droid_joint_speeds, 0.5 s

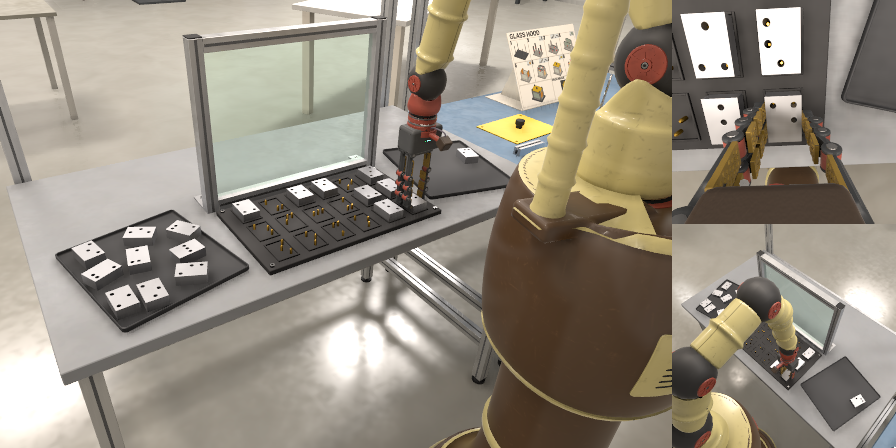R joints -19 23 45 99 -1 12 4, 451 148 45, 0 0 -100, 28 -96 0, 41. Torso joints 359. Base. Camera -526 680 648, 80 -28 -54, -31 -95 4

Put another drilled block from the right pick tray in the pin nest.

[0.00, 0.00, 0.01, 0.00, 0.02, -0.02, -0.03, 0.60, 0.000, 0.000, 0.000, 0.000]
